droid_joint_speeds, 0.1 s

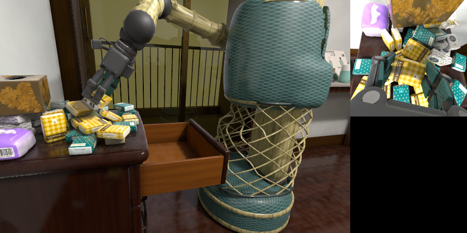R joints 108 -13 66 81 -104 -72 -73, 749 357 772, 57 -7 -82, -13 -99 -1, 68. Torso joints 452. Base. Camera 581 924 872, -12 -95 -29, -99 12 3

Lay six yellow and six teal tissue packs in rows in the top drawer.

[-0.07, -0.04, 0.15, 0.07, 0.41, -0.40, 0.65, 0.40, 0.009, 0.000, 0.000, 0.00]
